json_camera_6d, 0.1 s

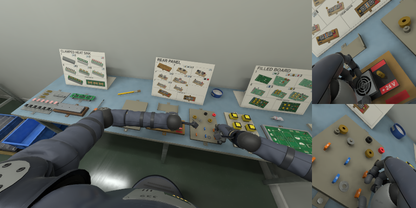R 357 192 615, 0 65 76, 15 -75 64, 14, tips 17 27 106, 17 67 108, 6 43 74, -10 40 66, -21 39 60. L 111 132 676, 0 65 76, -18 74 -64, 23, tips 16 -21 106, 17 -73 107, 6 -45 65, -10 -42 58, -21 -41 52. Base. Camera 1426, 0 -66 -75
{"right": {"position": [0.357, 0.192, 0.615], "rotation": [-0.988, -0.116, 0.097, 0.152, -0.749, 0.645], "gripper": 0.014, "thumb": [0.017, 0.027, 0.106], "index": [0.017, 0.067, 0.108], "middle": [0.006, 0.043, 0.074], "ring": [-0.010, 0.040, 0.066], "little": [-0.021, 0.039, 0.060]}, "left": {"position": [0.111, 0.132, 0.676], "rotation": [0.984, 0.133, -0.116, -0.176, 0.745, -0.643], "gripper": 0.023, "thumb": [0.016, -0.021, 0.106], "index": [0.017, -0.073, 0.107], "middle": [0.006, -0.045, 0.065], "ring": [-0.010, -0.042, 0.058], "little": [-0.021, -0.041, 0.052]}, "base": [0.000, 0.000, 0.000]}

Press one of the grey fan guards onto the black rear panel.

{"right": {"position": [0.358, 0.191, 0.616], "rotation": [-0.989, -0.116, 0.097, 0.151, -0.749, 0.646], "gripper": 0.014, "thumb": [0.017, 0.027, 0.106], "index": [0.017, 0.067, 0.107], "middle": [0.007, 0.043, 0.074], "ring": [-0.010, 0.040, 0.066], "little": [-0.021, 0.039, 0.060]}, "left": {"position": [0.110, 0.139, 0.685], "rotation": [0.984, 0.134, -0.114, -0.176, 0.743, -0.646], "gripper": 0.009, "thumb": [0.018, -0.041, 0.100], "index": [0.021, -0.053, 0.099], "middle": [0.006, -0.045, 0.063], "ring": [-0.010, -0.043, 0.056], "little": [-0.022, -0.041, 0.051]}, "base": [0.000, 0.000, 0.000]}
